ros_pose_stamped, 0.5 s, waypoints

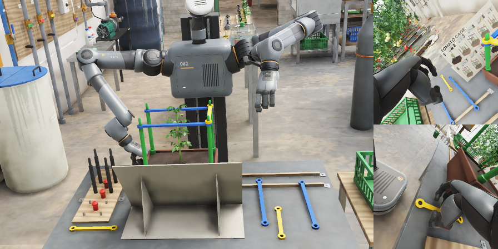R 355 -259 16, 0 0 -100, 20 98 0, 14, tips 17 25 108, 26 67 109, 6 44 75, -13 40 66. L 558 246 351, 0 0 -100, -98 18 0, 14, tips 17 -25 108, 26 -68 109, 6 -44 75, -13 -41 67. Base. Camera 1913 137 910, -91 -11 -40, -9 99 -8
right_pose: {position: {x: 0.3548, y: -0.2591, z: 0.0162}, orientation: {x: -0.101, y: -0.995, z: 0.000, w: 0.002}}
right_gripper: {position: 0.0142}
right_thumb: {thumb_x: 0.0175, thumb_y: 0.0250, thumb_z: 0.1076}
right_index: {index_x: 0.0258, index_y: 0.0675, index_z: 0.1093}
right_middle: {middle_x: 0.0056, middle_y: 0.0439, middle_z: 0.0752}
right_ring: {ring_x: -0.0131, ring_y: 0.0404, ring_z: 0.0665}
left_pose: {position: {x: 0.5577, y: 0.2457, z: 0.3511}, orientation: {x: -0.641, y: 0.768, z: -0.002, w: 0.001}}
left_gripper: {position: 0.0140}
left_thumb: {thumb_x: 0.0172, thumb_y: -0.0251, thumb_z: 0.1077}
left_index: {index_x: 0.0259, index_y: -0.0676, index_z: 0.1088}
left_middle: {middle_x: 0.0056, middle_y: -0.0437, middle_z: 0.0749}
left_ring: {ring_x: -0.0131, ring_y: -0.0405, ring_z: 0.0665}
base: {forward: 0.0000, left: 0.0000, turn_left: 0.000}

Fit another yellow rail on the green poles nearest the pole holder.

right_pose: {position: {x: 0.3545, y: -0.2590, z: -0.0071}, orientation: {x: -0.101, y: -0.995, z: 0.000, w: 0.002}}
right_gripper: {position: 0.0143}
right_thumb: {thumb_x: 0.0176, thumb_y: 0.0250, thumb_z: 0.1076}
right_index: {index_x: 0.0260, index_y: 0.0681, index_z: 0.1092}
right_middle: {middle_x: 0.0056, middle_y: 0.0443, middle_z: 0.0748}
right_ring: {ring_x: -0.0134, ring_y: 0.0404, ring_z: 0.0666}
left_pose: {position: {x: 0.5578, y: 0.2457, z: 0.3510}, orientation: {x: -0.641, y: 0.768, z: -0.002, w: 0.001}}
left_gripper: {position: 0.0143}
left_thumb: {thumb_x: 0.0173, thumb_y: -0.0245, thumb_z: 0.1075}
left_index: {index_x: 0.0260, index_y: -0.0678, index_z: 0.1094}
left_middle: {middle_x: 0.0056, middle_y: -0.0437, middle_z: 0.0751}
left_ring: {ring_x: -0.0133, ring_y: -0.0405, ring_z: 0.0661}
